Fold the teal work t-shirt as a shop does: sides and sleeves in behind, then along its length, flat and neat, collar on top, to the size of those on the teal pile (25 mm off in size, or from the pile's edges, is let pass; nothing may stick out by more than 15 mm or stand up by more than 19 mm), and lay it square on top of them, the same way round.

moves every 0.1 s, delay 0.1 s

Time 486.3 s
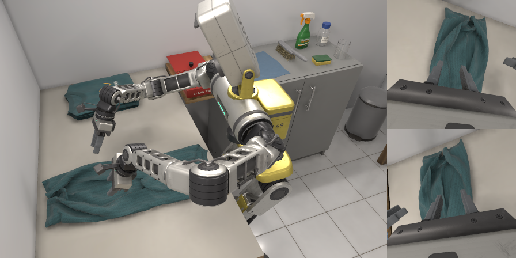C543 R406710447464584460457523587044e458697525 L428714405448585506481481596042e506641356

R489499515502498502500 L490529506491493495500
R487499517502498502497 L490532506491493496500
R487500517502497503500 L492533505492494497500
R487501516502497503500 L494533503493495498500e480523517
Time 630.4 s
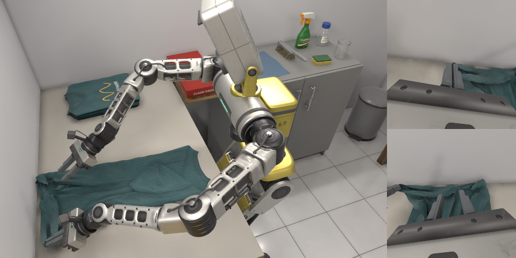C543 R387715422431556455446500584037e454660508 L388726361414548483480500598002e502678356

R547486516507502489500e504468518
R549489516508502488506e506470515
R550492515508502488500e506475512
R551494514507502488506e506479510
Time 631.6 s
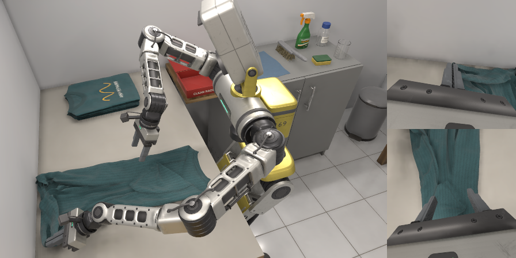C543 R455709441468593485458500591073e461635516 L388725361414548483480500598002e502678356

R553509509505505488500
R552511508505505488505
R548513507505505488500e500501484
R544514506504505489503
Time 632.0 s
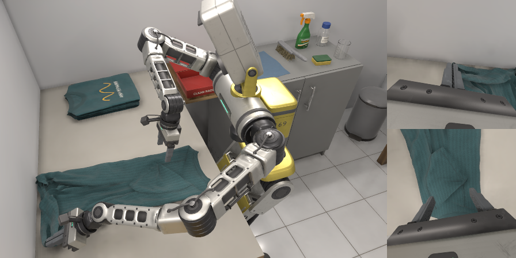C543 R477714444484599494465500594083e461635511 L388725361414548483480500598002e502678356

R538514506503505491500
R533514505502504493500
R527514503502503494500
R522514502502503495504
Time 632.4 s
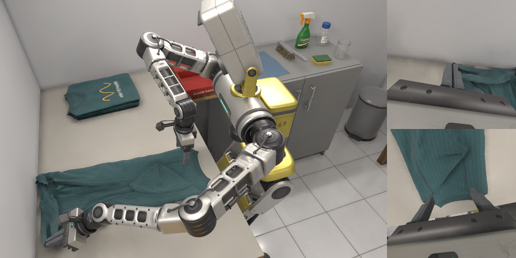C543 R492720446495600499471500596086e460638505 L388725361414548483480500598002e502678356

R516513502501502496500
R511511501500501497500
R507507501500501498500 L500500500
R504504501
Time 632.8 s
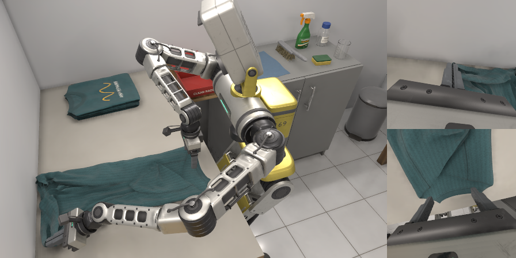C543 R497725447499600500474500596090e460641501 L388725361414548483480500598002e502678356

R502502500
hold
hold
hold
R501506501
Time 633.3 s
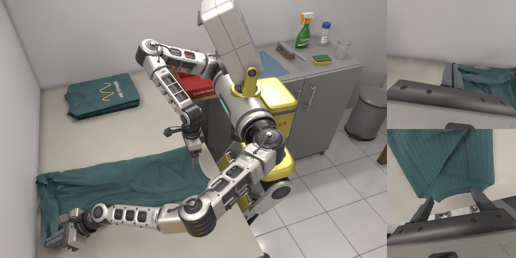C543 R498725447500600500474500596090e460641501 L388725361414548483480500598002e502678356

R502512502
R503520503500499500500
R503526503
R503529503500499500500
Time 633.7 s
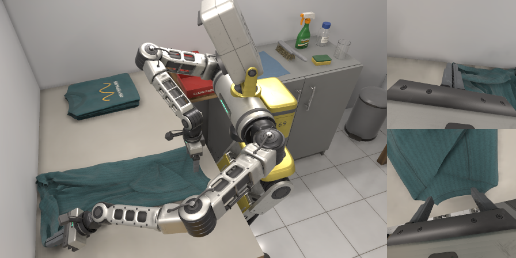C543 R499734448500600500473500596090e459646498 L388725361414548483480500598002e502678356

R502528502
R501522501
R500515501e500507494
R500507500
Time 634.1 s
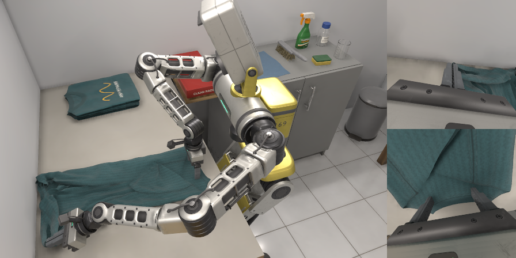C543 R500744449500600500472500596090e458652495 L388725361414548483480500598002e502678356

R500502500
R501502501 L500502500
R503502501 L501502501500501499500
R507502503 L502503502
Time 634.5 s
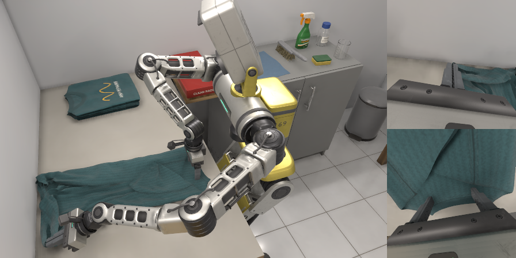C543 R500744449499600499472500596090e458651494 L388726362414549483481500598002e503678356

R512502504 L502504502500501498500
R514502505 L503506503500501498500
R515502505 L504505504500501498500
R515502506 L505506504501501498500
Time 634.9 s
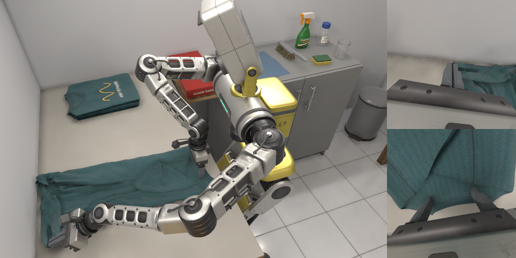C543 R505744450499600499472500596090e459652492 L390728363416551484482500598002e503678355

R516502506 L505505504501501498500
R515502505 L505505504500501498500
R513502505 L504503503500501498500
R509502504 L503502502
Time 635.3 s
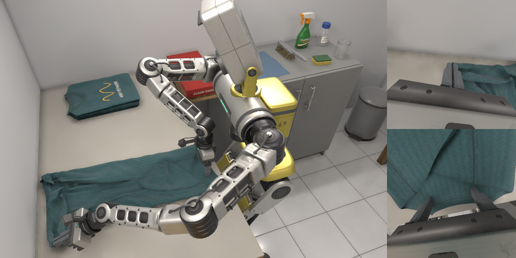C543 R511744452499600499472501596090e460653488 L392730365417554486483500599002e503678355

R507502503 L502501501
hold
hold
L500500501
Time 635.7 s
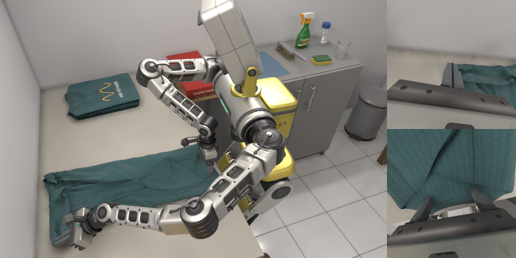C543 R512744453499600499472500596090e460653487 L392730365417554486483500599002e504678354

hold
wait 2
R505502502501500497500 L503500501500501499500
R509502503502500495500e500502500 L507500502500501498500
R513501505503500493500 L510499503500500497500
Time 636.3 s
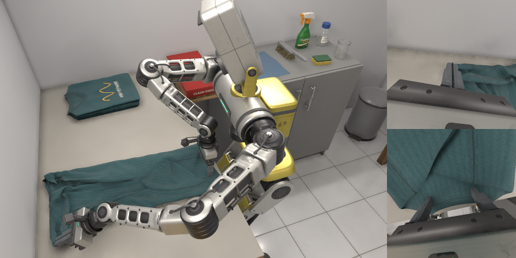C543 R514744453502600500472500596090e460654488 L393730365418555487484500599002e505677353

R515501506503500492500 L512500504501500497500
R514501505502500493500 L510500504501500498500
R511501504502500494500 L508500503500500498500
R506500502
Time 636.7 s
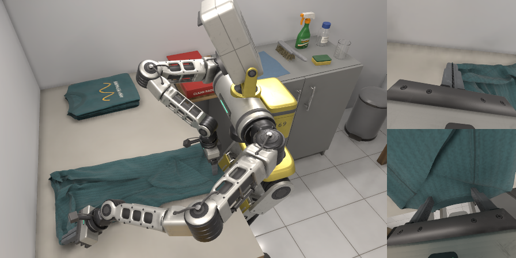C543 R519743455511599503472500596090e459656489 L398730367420558487484500599002e507676351

R502497501
R499492500
R497487500500499500497
R493483500
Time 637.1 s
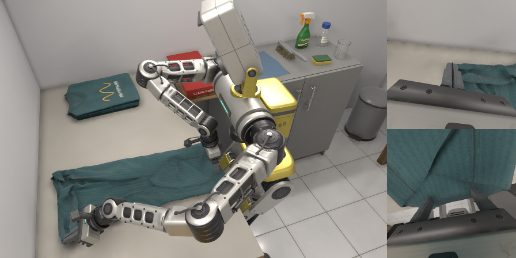C543 R519741455513599504472500596090e459654490 L398730367420559487484500599002e507676351

R489480500500499501500
R485477499499499502500
R480475499499498503497
R473474499499497504500
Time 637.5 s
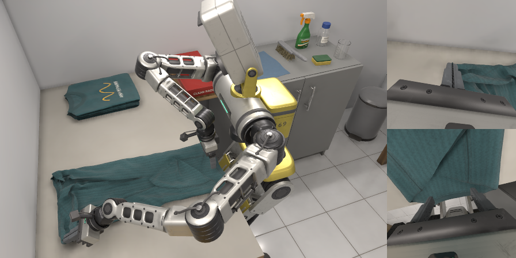C543 R514731455511599503470500595084e458647498 L398730367420559487484500599002e507676351

R466474498498497505495
R460476498498497507500
R455477498498496508496e503484529
R452479497497496508500e503488529
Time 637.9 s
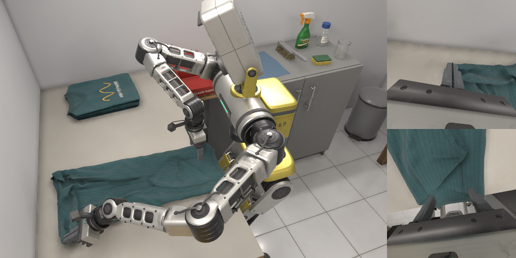C543 R498720454502600501466500594075e459640512 L398730367420559487484500599002e507676351

R450482497497496508495e503493527
R449485497497496508500e503497523
R448487496497496508496e502499520
R448489495496496509500
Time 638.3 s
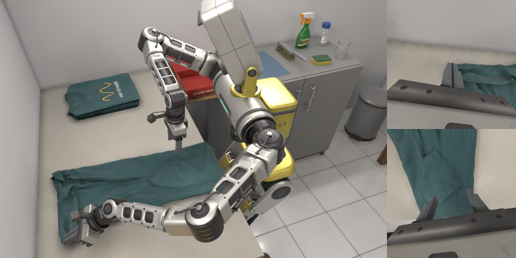C543 R476712453490599495460500591066e460638523 L398730367420559487484500599002e507676351

R447490494496496509496
R447492494496496509500
R448494494496497509496
R448496493495497508500
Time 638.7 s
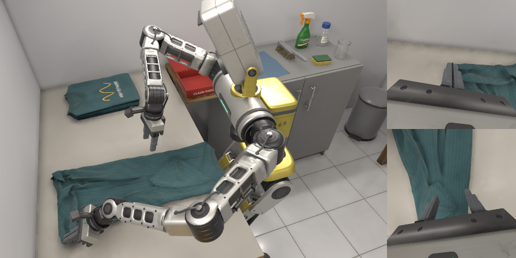C543 R452708451478597489454500589058e460641528 L398730367420559487484500599002e507676351

R447497492495497508496e498506502
R447499492495497509500e498506499
R448500490495498509497e496509496
R448502490495498508500e495511494
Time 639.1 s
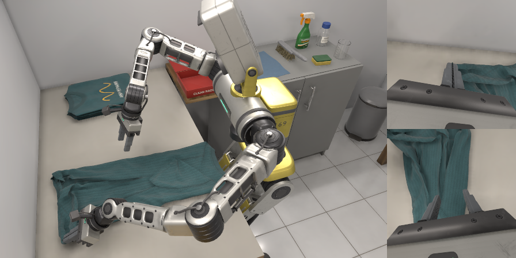C543 R429707448467592481450500587051e459644528 L398730367420559487484500599002e507676351

R449504490495498508497
R453505489495498508500
R457505489495499508500
R462506490496499507500
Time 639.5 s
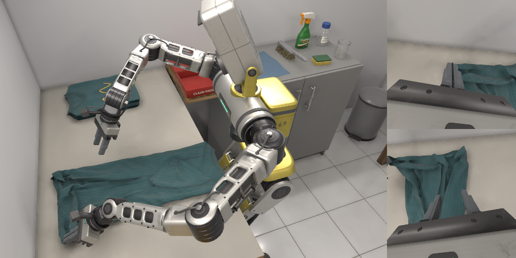C543 R407709444457586474448500585048e456650524 L398730367420559487484500599002e507676351

R467507490496499506497
R473507490496500505500
R478507491497500504500
R482506493498501503500
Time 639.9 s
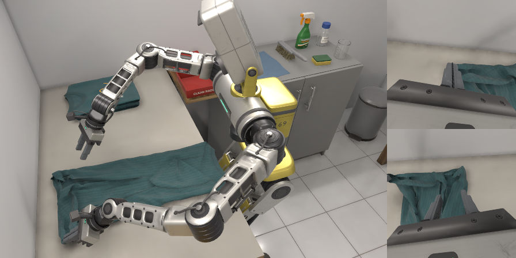C543 R392712440450581469448500585045e455656518 L398730367420559487484500599002e507676351

R487505495498501502500
R491503497499500502500
R495502498
hold
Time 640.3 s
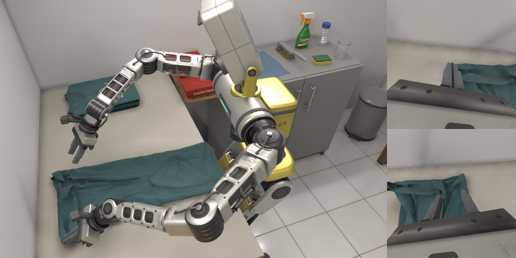C543 R387714438447579468448500585045e454658515 L398730367420559487484500599002e507676351

R500500499
hold
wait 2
R500500500501498501500
R500500500502496502500
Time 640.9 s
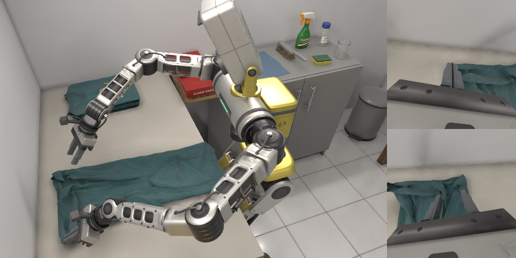C543 R387714438447579468448499585045e454658515 L398730367420559487484500599002e507676351

R500500501503494503500
R500501501504492504500
R500501501506491505497
R500501500507489506500
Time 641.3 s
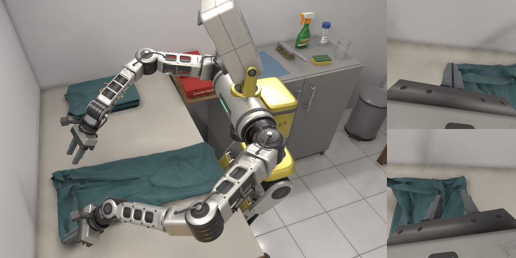C543 R387714438447578467439492579044e454658516 L398730367420559487484500599002e507676351

R500501500507487507500
R500502501508487507500
R500502501508487507500e501496502
R499502500508486508500
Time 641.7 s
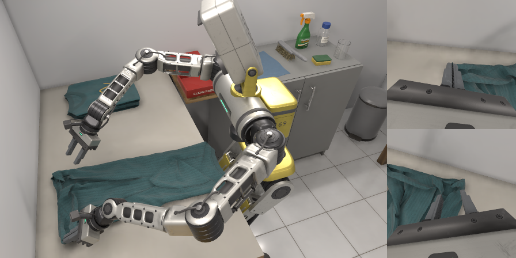C543 R387715439445576466427476564042e454657517 L398730367420559487484500599002e507676351

R499502500509486508500
R499502500509487507500
R499502500508487507500
R499503500508487508500
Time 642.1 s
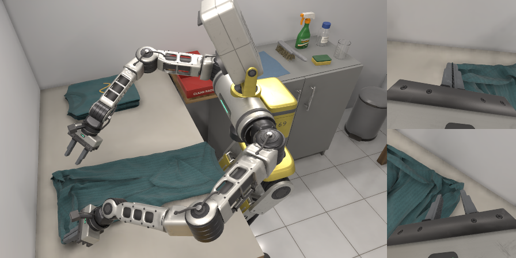C543 R386716438444574464419460544042e454657518 L398730367420559487484500599002e507676351

R499504500508488508497
R498504500509488508500
R498504499509487508500
R497505499509487508500
